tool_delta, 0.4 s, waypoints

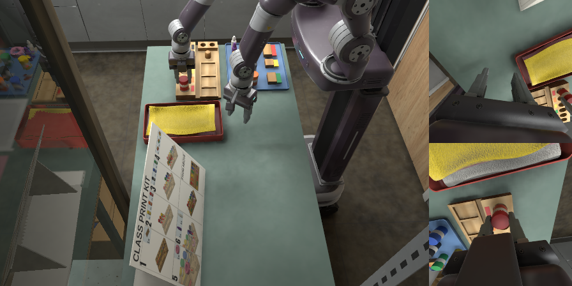R -121 1039 1054, 0 100 -1, -100 0 -3, 36. L 79 950 800, 1 100 0, -84 1 55, 50. Base. Camera 1120, 0 81 58, 100 0 0

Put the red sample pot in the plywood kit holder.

R500499503500500500495 L500500500 B500500500
